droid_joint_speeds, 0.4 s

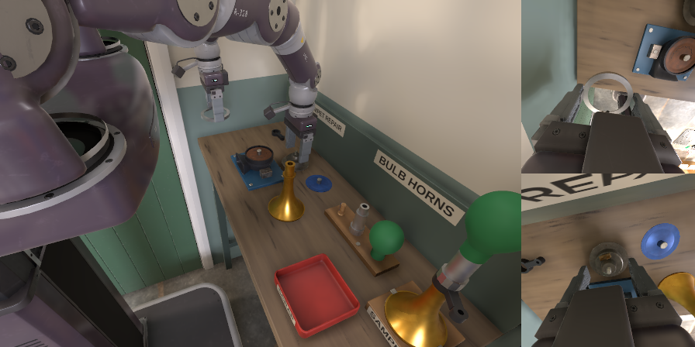R joints -36 89 -1 44 0 47 35, 503 133 49, 0 1 -100, 1 -100 -1, 72. L joints 26 31 34 117 -8 -1 -19, 308 307 135, 1 0 -100, -2 -100 0, 87. Torso joints 853. Base. Camera 168 -416 474, 29 72 -63, 93 -37 0

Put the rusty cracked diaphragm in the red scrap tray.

[-0.15, -0.68, 0.27, 0.75, 0.00, -0.34, 0.15, 0.23, 0.00, 0.00, 0.00, 0.00, 0.00, 0.00, 0.00, 0.19, 0.000, 0.000, 0.000, 0.000]
